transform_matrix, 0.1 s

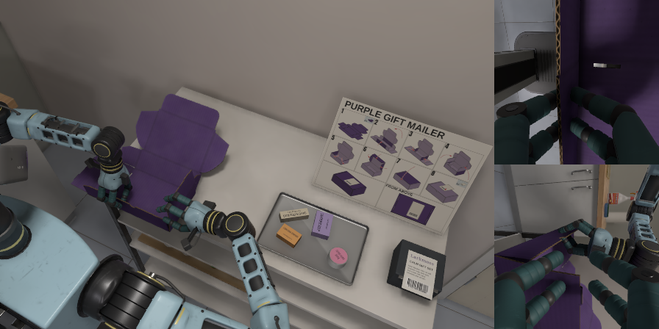R 343 -100 141, -1 95 -30, 0 30 95, 26, tips 19 -21 131, 19 21 131, -19 21 131, -19 -21 131. L 347 97 41, -20 -1 -98, 98 2 -20, 0, tips 19 -1 129, 19 -13 129, -19 -13 129, -19 -1 128. Base. Camera -44 -490 1029, 56 24 -80, 44 -90 3
right matrix: -1.000 0.000 -0.011 0.343 -0.011 0.303 0.953 -0.100 0.003 0.953 -0.303 0.141; gripper: 0.026; thumb: 0.019 -0.021 0.131; index: 0.019 0.021 0.131; middle: -0.019 0.021 0.131; ring: -0.019 -0.021 0.131
left matrix: -0.022 0.979 -0.205 0.347 1.000 0.021 -0.007 0.097 -0.003 -0.205 -0.979 0.041; gripper: 0.000; thumb: 0.019 -0.001 0.129; index: 0.019 -0.013 0.129; middle: -0.019 -0.013 0.129; ring: -0.019 -0.001 0.128
base: 0.000 0.000 0.000

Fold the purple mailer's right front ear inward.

right matrix: -1.000 -0.002 -0.011 0.342 -0.011 0.402 0.916 -0.050 0.002 0.916 -0.402 0.132; ring: -0.019 -0.019 0.131
left matrix: -0.022 0.978 -0.207 0.347 1.000 0.021 -0.004 0.097 0.000 -0.207 -0.978 0.039; thumb: 0.019 -0.020 0.116; index: 0.019 0.021 0.105; middle: -0.019 0.019 0.107; ring: -0.019 -0.026 0.108
